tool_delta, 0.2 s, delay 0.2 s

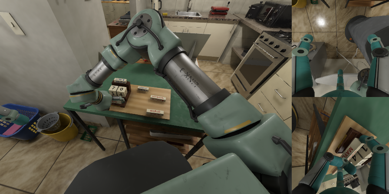R -186 467 376, 13 88 46, 17 -47 86, 85, tips 0 27 96, 54 31 148, -55 30 148. L -324 186 86, 0 100 0, 94 0 33, 142, tips 0 82 147, 71 -41 147, -71 -41 147. Base. Head -19 47. Camera 528, 0 73 68, 100 0 0

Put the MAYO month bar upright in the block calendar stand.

R502503522499499496485t500500500i497499501m503500500 L500500500500500500500 B500500500 E500500
